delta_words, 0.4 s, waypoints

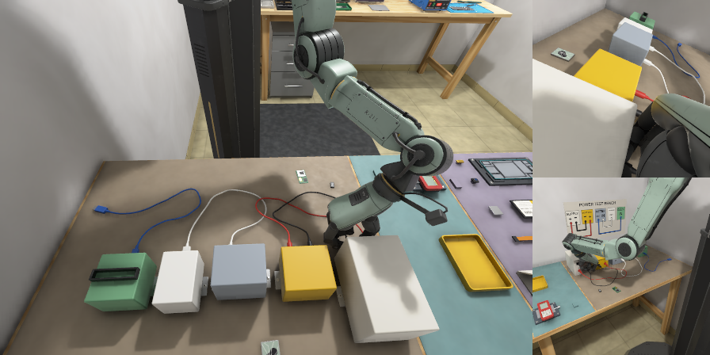R 205 540 251, 13 97 -22, -99 14 4, 0, tips 21 43 128, 25 65 131, 8 55 75, -13 52 67. Base. Camera 564, 2 76 65, 100 -3 0

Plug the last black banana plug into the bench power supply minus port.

R right 1 near 4 tipaway 0 open 1t501510495i502490494m500500500r500500500 B500500500
